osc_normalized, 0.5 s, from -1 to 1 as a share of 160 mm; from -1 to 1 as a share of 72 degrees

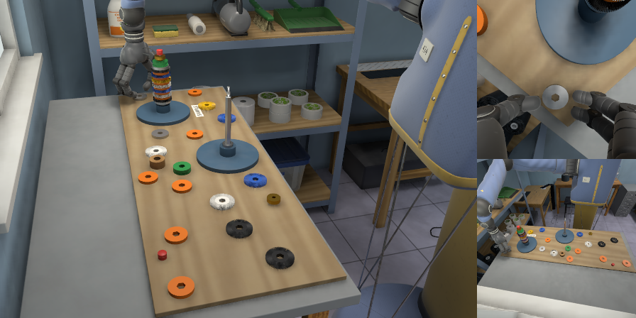R 876 -552 34, 1 1 -100, 66 75 1, 50, tips 0 -37 161, 15 35 162, -15 36 162. Base. Camera 731 974 668, -11 -85 -51, -99 12 2

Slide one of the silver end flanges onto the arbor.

[-0.018, -0.006, -0.099, 0.000, 0.000, 0.000, 0.49, 0.000, 0.037, -0.013, 0.000, -0.046, -0.014, 0.000, -0.043, -0.014, 0.000, 0.000, 0.000]
